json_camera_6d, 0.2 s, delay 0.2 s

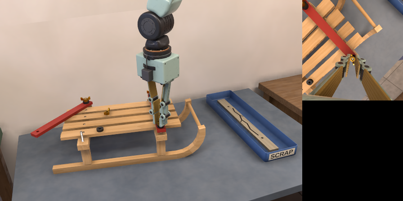R 32 63 1088, 5 88 48, 73 29 -61, 17. Base. Camera 764, -5 -88 -47
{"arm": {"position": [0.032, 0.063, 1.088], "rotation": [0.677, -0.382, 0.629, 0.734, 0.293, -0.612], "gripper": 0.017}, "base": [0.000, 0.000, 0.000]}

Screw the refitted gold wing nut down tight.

{"arm": {"position": [0.032, 0.064, 1.089], "rotation": [0.989, -0.111, 0.100, 0.141, 0.468, -0.873], "gripper": 0.015}, "base": [0.000, 0.000, 0.000]}
